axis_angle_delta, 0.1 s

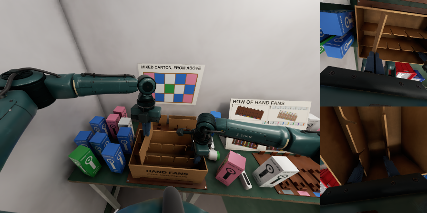R 404 -131 94, 0 0 -100, 100 2 0, 53. L 415 92 216, -20 2 -98, -10 -99 0, 2. Base. Head 5 36. Camera 116 8 577, 81 7 -59, 9 -100 0

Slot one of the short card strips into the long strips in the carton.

right position: 0.1 0.0 0.0
left position: 0.0 0.0 -0.9; rotation: 0.00 0.00 1.00 6.0; gripper: 0.0
base: 0.0 0.0 0.0
